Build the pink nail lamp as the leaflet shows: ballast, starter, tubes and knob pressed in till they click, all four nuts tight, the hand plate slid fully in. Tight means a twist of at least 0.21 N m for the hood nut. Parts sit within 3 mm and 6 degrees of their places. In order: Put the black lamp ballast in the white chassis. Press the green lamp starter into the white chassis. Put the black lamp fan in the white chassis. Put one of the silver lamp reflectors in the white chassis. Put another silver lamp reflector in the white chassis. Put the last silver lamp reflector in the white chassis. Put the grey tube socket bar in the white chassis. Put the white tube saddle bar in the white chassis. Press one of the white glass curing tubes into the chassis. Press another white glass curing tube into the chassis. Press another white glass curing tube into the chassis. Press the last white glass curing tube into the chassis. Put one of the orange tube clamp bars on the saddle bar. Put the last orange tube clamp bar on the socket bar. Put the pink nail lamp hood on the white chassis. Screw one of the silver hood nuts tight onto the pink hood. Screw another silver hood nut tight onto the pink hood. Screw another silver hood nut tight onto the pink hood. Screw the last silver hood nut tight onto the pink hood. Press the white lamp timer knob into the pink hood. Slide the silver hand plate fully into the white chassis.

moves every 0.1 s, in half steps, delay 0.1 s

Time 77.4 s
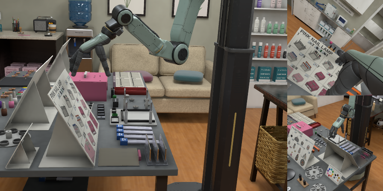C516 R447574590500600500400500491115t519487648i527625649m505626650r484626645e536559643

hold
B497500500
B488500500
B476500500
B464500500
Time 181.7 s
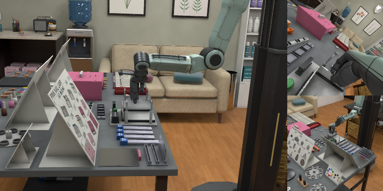C516 R491626673500600504491496599000t519546648i530566650m508566650r487552567e582566659

hold
hold
hold
Rt501504499i500499500m500498500
Rt499500500i500499500m500499500
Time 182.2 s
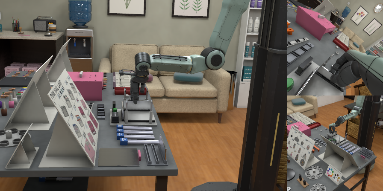C516 R491626673500600504491496599000t519546649i530566650m508566650r487552567e582567659

R500498500t500499500i500501500m500501500
hold
Rt500499500i500501500m500501500
Ri500501500m500501500
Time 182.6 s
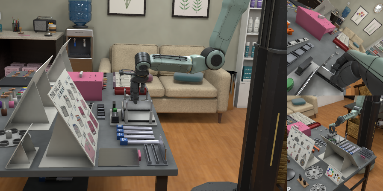C516 R491626673500600504491496599003t519545649i530567650m508567650r487552567e582567659

Ri500501500
hold
Rt500499500i500501500m500501500r500498505
Rr500499506
Rr500499506
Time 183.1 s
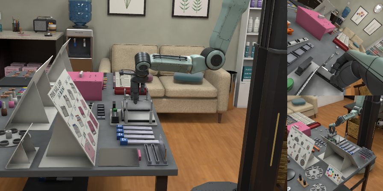C516 R491626673500600504491496599005t519544649i530568650m508568650r487550570e582567659

Rr500499507
hold
Rt500498500i500502500m500502500r500499504
Rr500499502
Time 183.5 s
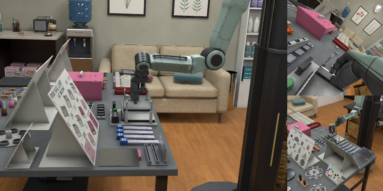C516 R491626673500600504491496599006t519543649i530568650m508569650r487549578e582567659

hold
Rr500500501
R500492500
R500478500
R503462490500496500500
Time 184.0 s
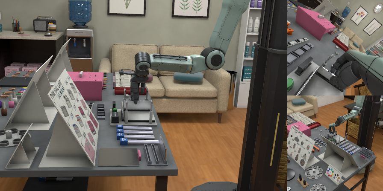C516 R491625673500600504491496599009t519542649i531570650m508570650r487548580e582567659

R509448473500490500500
R515452447500482500500t501500500
R520468420500472500500
R524482402502464500500
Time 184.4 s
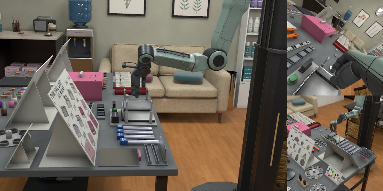C516 R493616666499600504483496598009t519542649i531570650m508571650r487548580e585567658

R524490398500462500500
R524494398498462500500
R524496398498462500500
R524496396500462500500
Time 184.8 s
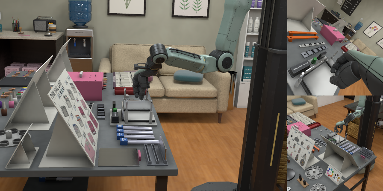C516 R498613644498600505456495590009t520542649i531570650m508571650r487548580e592569656

R524498396500462500500
R524500396498462498500
R526502396498462498500
R526502398498462500500
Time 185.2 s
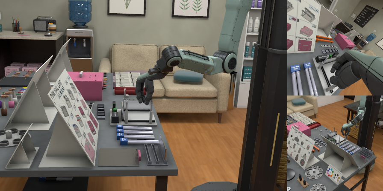C516 R504612618496600505430494571009t520542649i531570650m508571650r487548580e596569652

R524504398498464500500
R524506396498462500500
R524506396498462500500
R524506396496462500500
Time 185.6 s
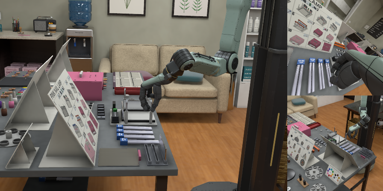C516 R509613598495600504414494551009t520542649i531570650m508571650r487548580e596568649

R524510398498462498500
R524510398498462498500
R524510396498462500500
R524512398498464500500
